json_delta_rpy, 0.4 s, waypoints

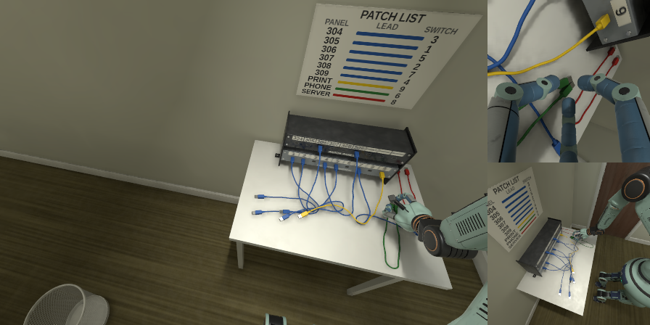R 497 -230 77, 74 -5 -67, 27 -89 37, 26, tips 0 -21 147, 18 11 146, -18 10 147. Base. Camera 47 226 758, 61 13 -79, 21 -98 0

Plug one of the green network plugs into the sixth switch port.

{"arm": {"position": {"x": -25.9, "y": -42.7, "z": -22.8}, "rotation": {"roll": -0.2, "pitch": 2.6, "yaw": -0.2}, "thumb": {"thumb_x": 0.0, "thumb_y": -0.8, "thumb_z": -0.4}, "index": {"index_x": 0.5, "index_y": 0.1, "index_z": 0.0}, "middle": {"middle_x": -0.6, "middle_y": 0.6, "middle_z": -0.5}}, "base": {"forward": 0.1, "left": 0.0, "turn_left": 0.0}}
